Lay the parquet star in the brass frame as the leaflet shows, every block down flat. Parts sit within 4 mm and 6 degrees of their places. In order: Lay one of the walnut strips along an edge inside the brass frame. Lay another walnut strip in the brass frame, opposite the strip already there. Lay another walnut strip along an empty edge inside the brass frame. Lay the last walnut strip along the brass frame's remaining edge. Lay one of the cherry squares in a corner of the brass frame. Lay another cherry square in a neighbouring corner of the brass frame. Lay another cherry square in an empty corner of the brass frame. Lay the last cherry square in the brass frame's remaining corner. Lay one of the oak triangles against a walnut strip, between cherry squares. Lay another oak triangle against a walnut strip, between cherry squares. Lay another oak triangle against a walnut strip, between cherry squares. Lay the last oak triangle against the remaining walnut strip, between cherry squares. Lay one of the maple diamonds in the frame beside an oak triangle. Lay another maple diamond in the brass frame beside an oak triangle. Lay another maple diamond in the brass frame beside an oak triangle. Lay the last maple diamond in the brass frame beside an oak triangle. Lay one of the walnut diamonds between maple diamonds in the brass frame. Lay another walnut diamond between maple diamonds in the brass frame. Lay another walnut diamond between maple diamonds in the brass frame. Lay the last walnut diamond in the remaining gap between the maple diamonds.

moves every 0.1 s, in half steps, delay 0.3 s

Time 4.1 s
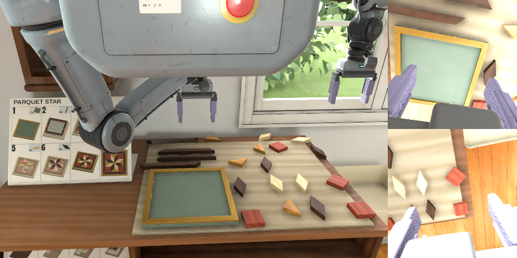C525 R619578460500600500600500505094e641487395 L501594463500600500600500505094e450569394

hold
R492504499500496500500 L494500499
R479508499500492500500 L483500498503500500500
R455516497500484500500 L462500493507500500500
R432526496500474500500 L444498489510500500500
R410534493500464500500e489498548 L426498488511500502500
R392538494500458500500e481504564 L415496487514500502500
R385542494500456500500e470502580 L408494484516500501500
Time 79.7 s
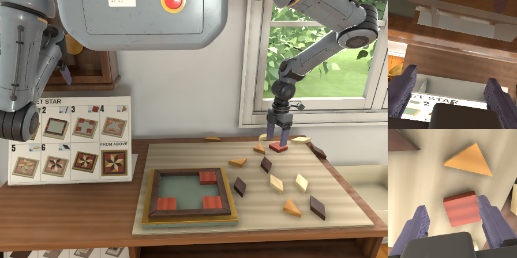C525 R584637508500600500455500589069e609521455 L375572498498583556600500505094e391568405

hold
hold
hold
R497506502500498500500
R496510505498494501500
R494512505498494501500
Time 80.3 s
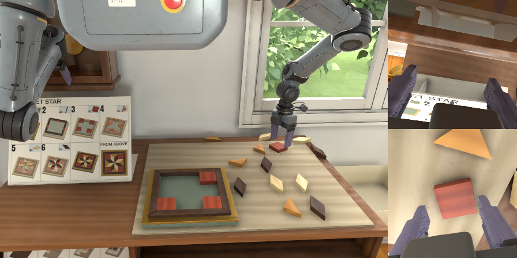C525 R588640511500600501452500588069e607523457 L375572498498583556600500505094e391568405

R495512504499496498500
R498516501
R500518500
R502512499
R500506500
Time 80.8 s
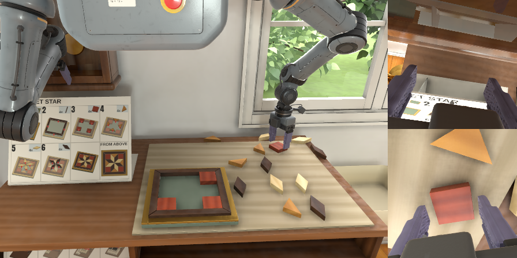C525 R587643512500600499449501586069e606525458 L375572498498583556600500505094e391568405

hold
hold
R500500500500500500477
hold
hold
hold
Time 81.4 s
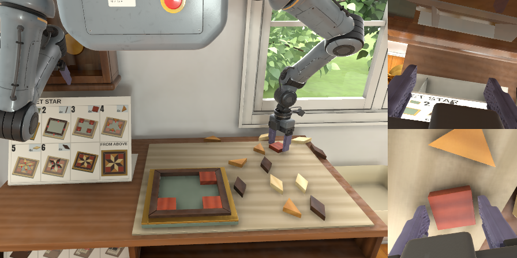C525 R587645512500600500449501586069e605527459 L375572498498583556600500505094e391568405

hold
hold
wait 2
R500478500
R499458498
R491456494500502500500
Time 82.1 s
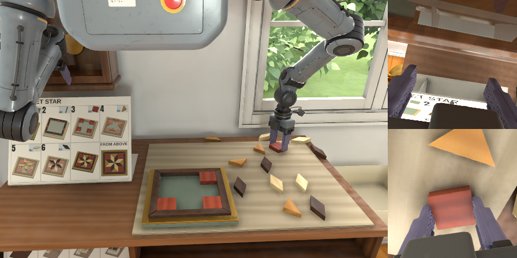C525 R587645512500600500449501586054e605527459 L375572498498583556600500505094e391568405

R474464485500504500500
R445472471500506500500
R426480458500508500500
R407490447498512501500
R394496440498514501500e494514499
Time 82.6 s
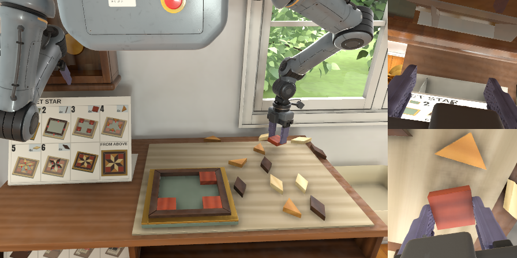C525 R583636510501600500451500587054e608522456 L375572498498583556600500505094e391568405

R389500436500514500500
R390500438500514500500
R390502438498514501500
R390502438500514500500
R390500438500514500500
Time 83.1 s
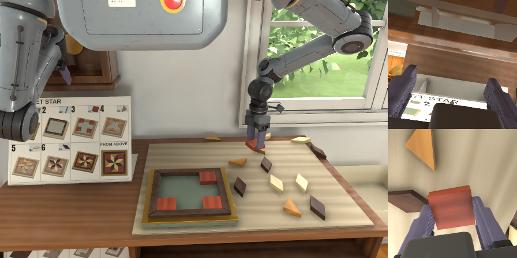C525 R556634494501600500462500592054e607525455 L375572498498583556600500505094e391568405

R390500435500512500500
R392500437500512500500
R390500438500514500500
R389500439500516500500e413566521
R387500437498514501500e401550548
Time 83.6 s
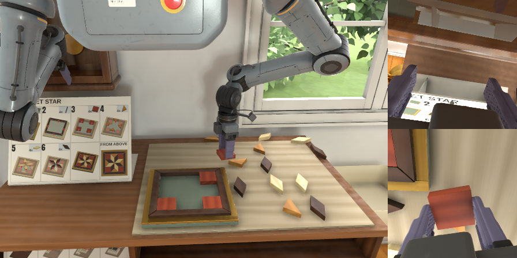C525 R525634476500600500474500597054e596540457 L375572498498583556600500505094e391568405

R389500439498514501500e388536567
R393500441499514498500e375526570
R405502444499512498500e376514561
R418504452500512500500e390504551
R445506467500508500500e419498536
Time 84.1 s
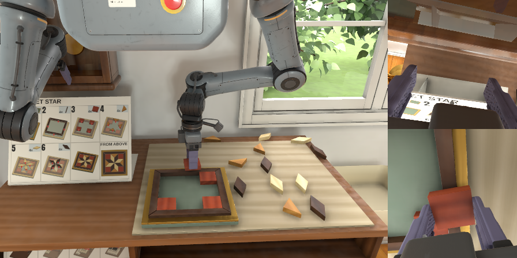C525 R494634459500600500488500599054e571555467 L375572498498583556600500505094e391568405

R466506478499504498500e447492525
R484506489e473492518
R496508498498502501500e491492512
R500506500
hold
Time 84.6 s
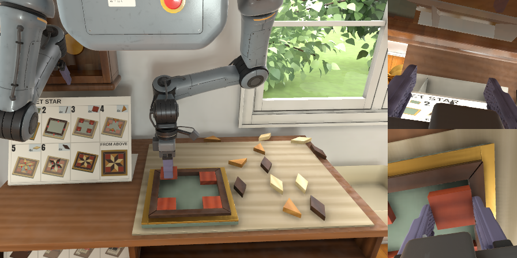C525 R477635449501600500495500600054e545557479 L375571498498583556600500505094e391568405

hold
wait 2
R500504500e496496505
R500506500503500500500e494492512
R500508500e494492512
R500512500e496492511
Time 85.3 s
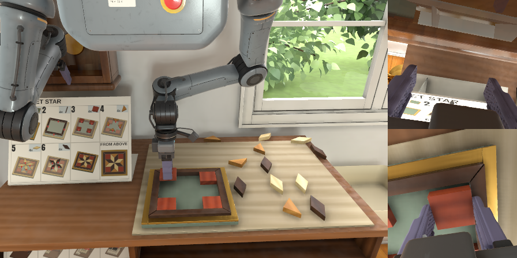C525 R477636449500600499495501600054e544556480 L375572498498583556600500505094e391568405

R500512500
R500510500
R498508501
R496504505
hold
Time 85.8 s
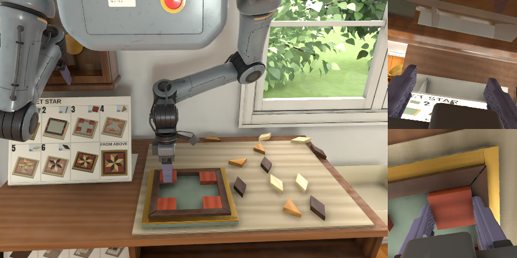C525 R477639449500600501495499600054e542554483 L375572498498583556600500505094e391568405

hold
hold
R498500501500500500510
R498500501500500500506
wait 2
R500500500
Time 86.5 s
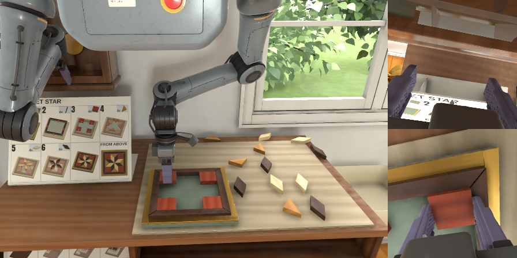C525 R477640450500600500495500600054e542554483 L375572498498583556600500505094e391568405

hold
hold
hold
hold
hold
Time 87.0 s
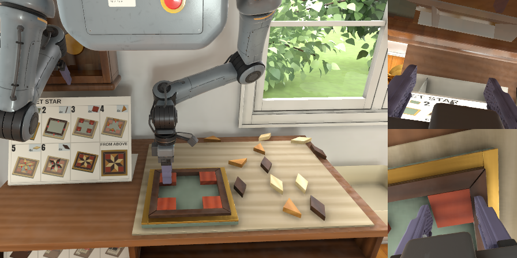C525 R477640450500600501495499600060e542554483 L375572498498583556600500505094e391568405

R500492500
R503482500500498500500
R510480507500494500500
R526484518500488500493e518476527
R547486532500476500500e539460538
R567490545500466500500
R585494556500458500500
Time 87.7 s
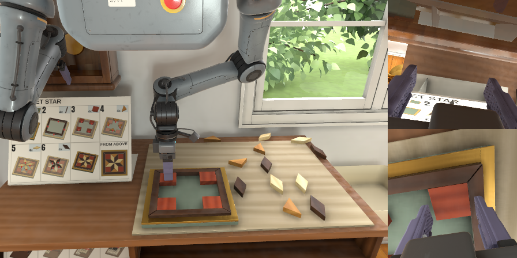C525 R479637451500600500492500600060e543553484 L375572498498583556600500505094e391568405

R596498560500452500500
R600500565500450500500
R599500568500448500500e593424507
R598500566500448500500e583426500
R598500566500448500500e579432488
